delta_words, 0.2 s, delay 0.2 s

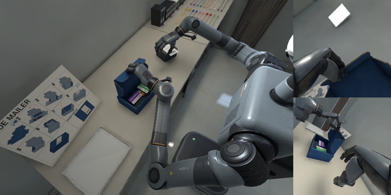R 88 608 741, -34 93 -16, -85 -37 -37, 62, tips 17 8 124, 27 86 125, 6 87 125, -16 86 121. L -95 535 525, -68 48 55, 38 88 -30, 0, tips 17 -37 123, 24 -51 124, 6 -51 124, -13 -51 121. Base. Camera 1565, -3 84 55, 100 4 0

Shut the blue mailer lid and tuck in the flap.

R left 1 open 1t500500500i500500500m500499500r500500500 L left 2 up 5 away 2 tipnear 5 tipright 6t505471486i499515492m500510495r500503499 B500500500
